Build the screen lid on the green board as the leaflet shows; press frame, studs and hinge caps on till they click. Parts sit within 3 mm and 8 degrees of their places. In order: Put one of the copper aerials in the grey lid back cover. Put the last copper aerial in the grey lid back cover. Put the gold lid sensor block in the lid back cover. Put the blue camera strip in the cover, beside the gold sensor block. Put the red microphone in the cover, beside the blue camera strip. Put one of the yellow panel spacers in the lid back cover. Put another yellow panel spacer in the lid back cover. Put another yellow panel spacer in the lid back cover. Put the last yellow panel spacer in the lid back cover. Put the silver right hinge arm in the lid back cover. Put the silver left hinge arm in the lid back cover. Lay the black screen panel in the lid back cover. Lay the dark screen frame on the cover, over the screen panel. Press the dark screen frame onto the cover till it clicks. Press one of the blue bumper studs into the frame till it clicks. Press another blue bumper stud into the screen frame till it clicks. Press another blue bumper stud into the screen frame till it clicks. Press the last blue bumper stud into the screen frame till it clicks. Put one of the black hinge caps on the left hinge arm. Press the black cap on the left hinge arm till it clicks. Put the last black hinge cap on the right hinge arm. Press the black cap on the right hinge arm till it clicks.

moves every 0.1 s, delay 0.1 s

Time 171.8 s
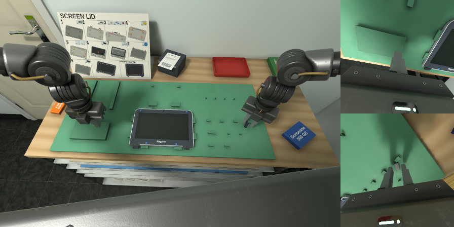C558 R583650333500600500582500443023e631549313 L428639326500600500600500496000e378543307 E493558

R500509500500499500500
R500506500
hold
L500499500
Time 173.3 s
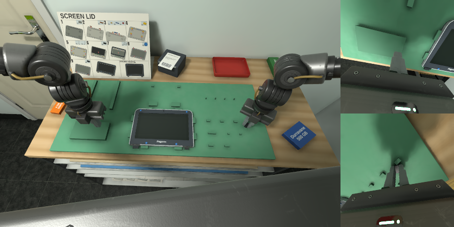C558 R583653333500600500582500443011e630551313 L428639326500600500600500496000e378543307 E493558

R497495497
R494497494
R493500493
R493503493
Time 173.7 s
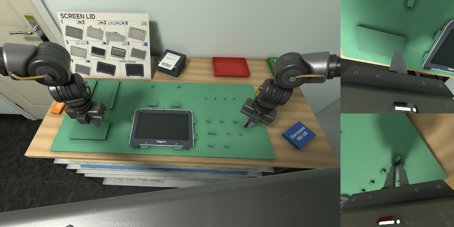C558 R581652332500600500582500443011e630551313 L428639326500600500600500496000e378543307 E493558

R495504496
R498504499500500500510
R500503500500500500506
hold
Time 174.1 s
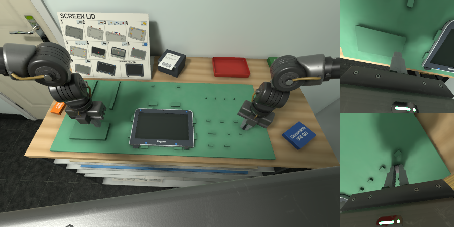C558 R579653330500600500582500443012e629552315 L428639326500600500600500496000e378543307 E493558

hold
hold
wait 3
R500491500
R500482500500500500519
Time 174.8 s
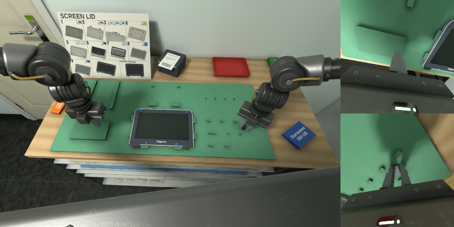C558 R579653330500600500583500443017e629552314 L428639326500600500600500496000e378543307 E493558

R500481500500497500500
R500484499500493500500
R500487500500487500500e501488499
R500491500500480500500
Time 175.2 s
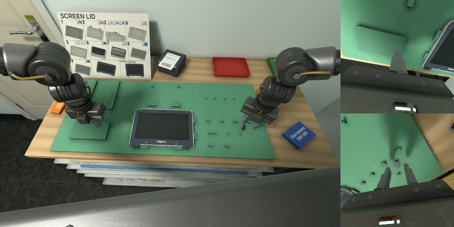C558 R579646330500600500586500450036e630548313 L428639326500600500600500496000e378543307 E493558

R500495500500472500500
R501498499500466500500
R501500499500463500500
R501500499500461500500
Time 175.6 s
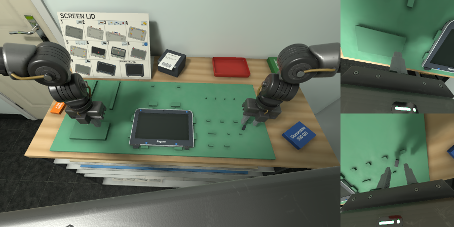C558 R580644330500600500600500490036e630545313 L428639326500600500600500496000e378543307 E493558

R501500499500461500500e500497500
R501500499500461500500
R500500500500462500500
R501501499500464500500
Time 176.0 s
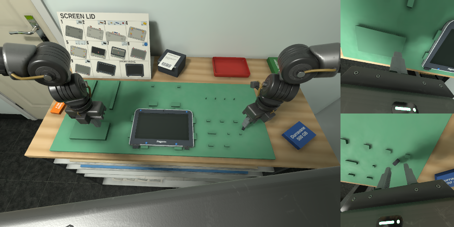C558 R580644329500600500589500546036e630545313 L428639326500600500600500496000e378543307 E493558

R501508499500469500500
R501514499500475500500
R500514500500484500500e496505504
R500510501500490500500
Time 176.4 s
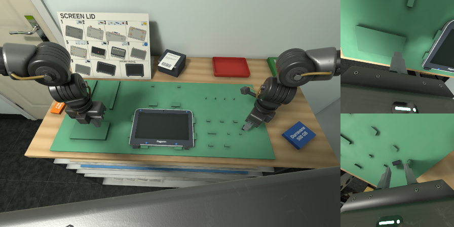C558 R580648329500600500562500579036e630547313 L428639326500600500600500496000e378543307 E493558

R500504500
R500501499
hold
hold
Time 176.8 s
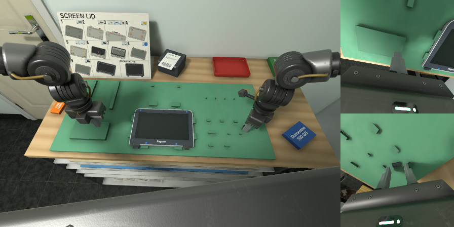C558 R580649329500600500557500582036e629547314 L428639326500600500600500496000e378543307 E493558

hold
hold
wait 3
R499505500501499500500
R499510499
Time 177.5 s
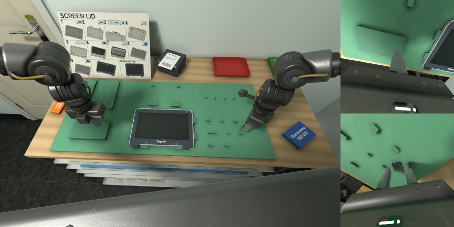C558 R580649329500600500557500582036e629547314 L428639326500600500600500496000e378543307 E493558

R500509499
R500506500
hold
hold
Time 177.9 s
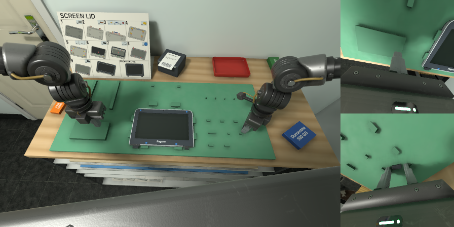C558 R580653329500600500556500583036e629550314 L428639326500600500600500496000e378543307 E493558

R500500500500500501478
R500500500
hold
hold
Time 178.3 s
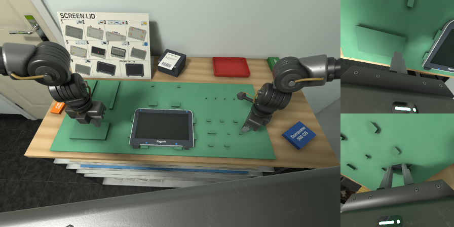C558 R580653329499600500556500583023e629550314 L428639326500600500600500496000e378543307 E493558

hold
hold
R500491500
R499483499
R495481498500502500500
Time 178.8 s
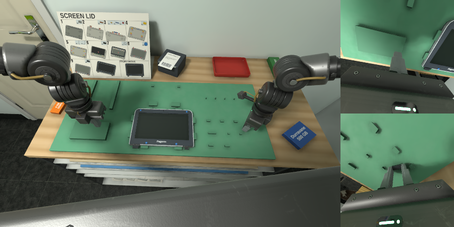C558 R580651329499600501556500583023e630549314 L428639326500600500600500496000e378543307 E493558

R490485496500504499500
R481488493499508499500
R472490489499513500500
R461494485500518500500e466497527
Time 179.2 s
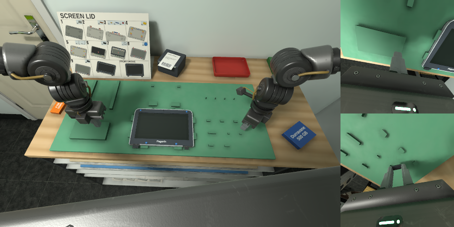C558 R574644327500600500564500577023e627546316 L428639326500600500600500496000e378543307 E493558

R452498481500521500500e453499534 Le502496501
R446499479500524500500e443502536
R443499478500526500500e435503535
R442500477499527500500
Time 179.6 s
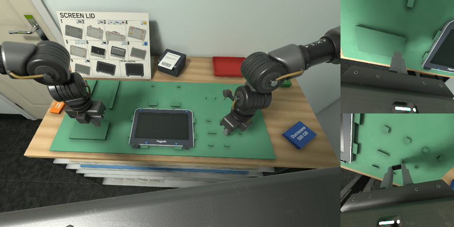C558 R554643319500600501585500553023e609544329 L428638326500600500600500496000e378541307 E493558

R442500478500526501500e425503524
R446501478500525501500e426503517
R449500480500524500500e431502510 Le499501499
R457508483499520500500e443508505
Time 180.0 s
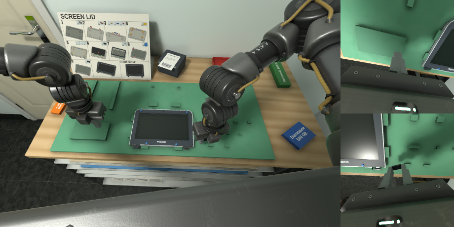C558 R530644310500600501598500518023e577547340 L429639326500600500600500496000e378542307 E493558

R466515486500516501500e456516500
R478515491500511501500
R487510495500507501500 L501500500
R494505498
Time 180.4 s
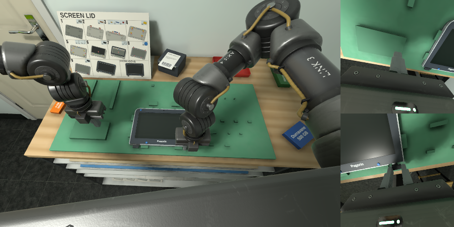C558 R517648305500600500600500497023e558551341 L429638326500600500600500496000e378542307 E493558

R498502499500501500500
hold
hold
R501501500
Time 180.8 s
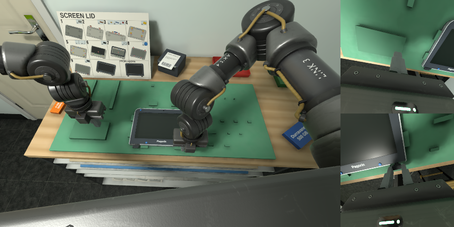C558 R516649305500600500600500496023e556553341 L428639326500600500600500496000e378542307 E493558

R501502500
hold
hold
hold
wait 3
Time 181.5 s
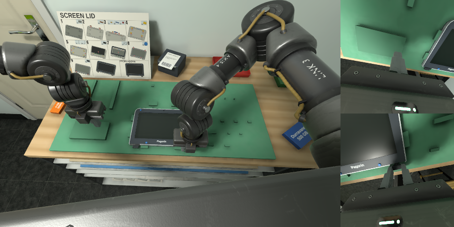C558 R516650305500600500600500496023e556553341 L428639326500600500600500496000e378542307 E493558

hold
R500501500
R500503501
R500504501
R500503500
hold
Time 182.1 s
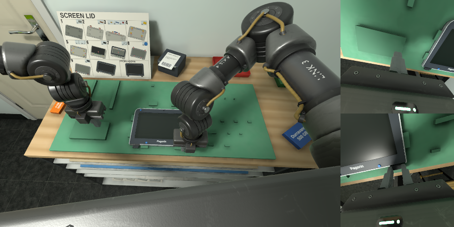C558 R516651305500600500600500496023e556554341 L428639326500600500600500496000e378542307 E493558

hold
hold
R500501500500500500510
R500501500500500500506
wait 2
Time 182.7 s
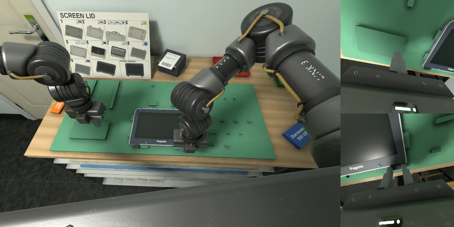C558 R516651305500600500600500496033e556555341 L428639326500600500600500496000e378542307 E493558

hold
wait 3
R501496500
R501493500
R500494500
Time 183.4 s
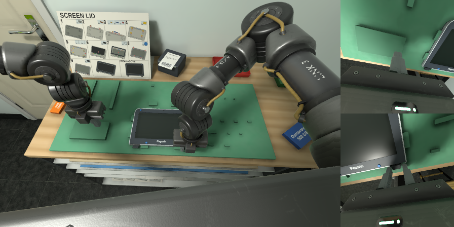C558 R516650305500600500600500496029e556554341 L428639326500600500600500496000e378542307 E493558

R500497499500500500471
R500499500
R500501501
R500502500
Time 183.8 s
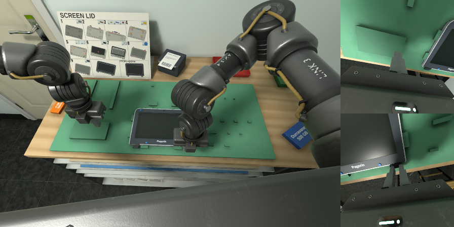C558 R516649305500600500600500496005e556553341 L428639326500600500600500496000e378542307 E493558

R500503500
R500504500
R500504500
R500504500
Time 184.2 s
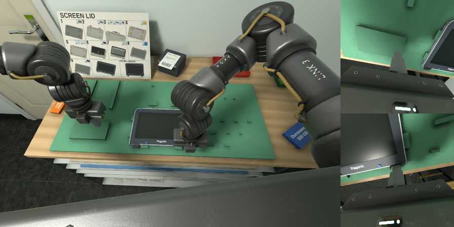C558 R516651305500600500600500496000e557554341 L428639326500600500600500496000e378542307 E493558

R500505500
hold
R500505500
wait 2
R500502500
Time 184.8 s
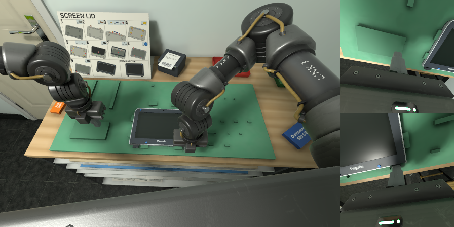C558 R516651305500600501600500496000e556555341 L428639326500600500600500496000e378542308 E493558

R500500500
R500498500
R500497500
R500497499
hold
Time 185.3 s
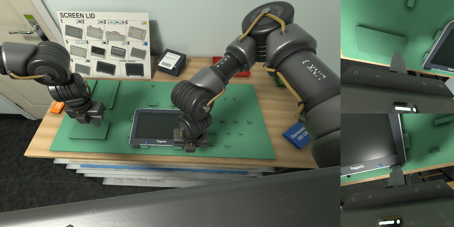C558 R516650305500600500600500496000e556554341 L428639326500600500600500496000e378542307 E493558

hold
hold
R500493500 L500500500500500500540
R501487501500500500540 L500500500500500500540
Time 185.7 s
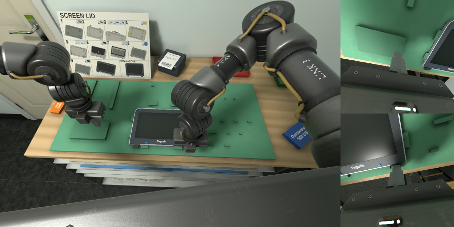C558 R516650305500600500600500496000e556554341 L428639326500600500600500496000e378542307 E493558

R504484503500500500540 L500500500500500500540
R509482505500500500540 L500500500500500500540
R517472511500500500540 L501500500500500500528
R526463516500500500538
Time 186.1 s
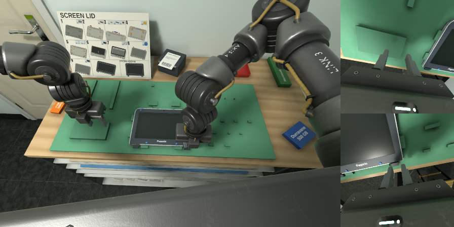C558 R519642306500600500600500496029e559547341 L429639326500600500600500496054e378542307 E493558

R534468521e551465494
R539479524e556476490
R537490523
R531497520
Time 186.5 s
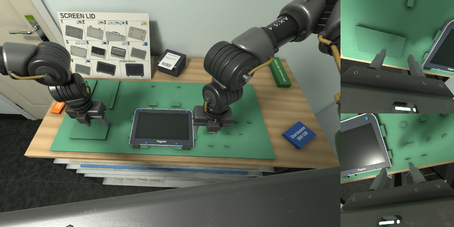C558 R533630316499600501600501496060e579534339 L429639326500600500600500496060e378542308 E493558

R521501514 L499500500
R512500508
R505500503
R501500501
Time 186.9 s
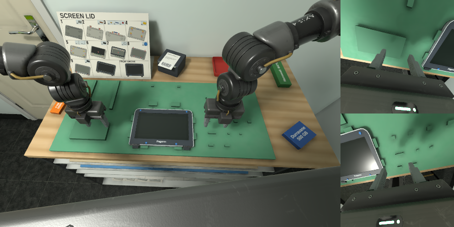C558 R541630321499600500600501496060e593534335 L428639326500600500600500496060e378542307 E493558

hold
hold
hold
hold
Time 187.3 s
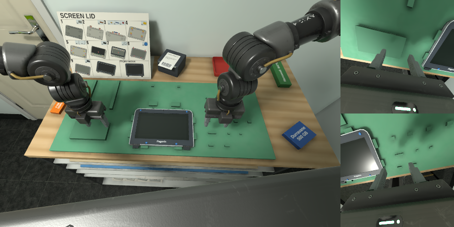C558 R541630321500600500600500496060e594534335 L428639326500600500600500496060e378542307 E493558

hold
hold
hold
hold
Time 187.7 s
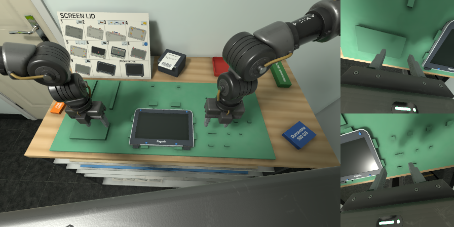C558 R541630321500600500600500496060e594534335 L428639326500600500600500496060e378542307 E493558

done
